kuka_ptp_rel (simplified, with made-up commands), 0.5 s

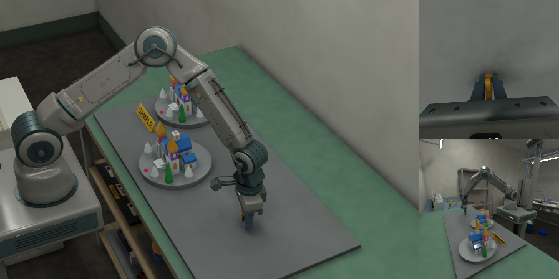R joints 4 53 -39 98 45 46 -51, 526 -267 852, 0 0 -100, 24 97 0, 14. Torso joints 542. Base. Camera -89 -1307 2052, 35 71 -61, 90 -44 0

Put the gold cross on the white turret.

PTP_REL {A1 -9.24, A2 -7.85, A3 -6.69, A4 6.08, A5 -2.25, A6 3.47, A7 15.75}
GRIP(0.0)
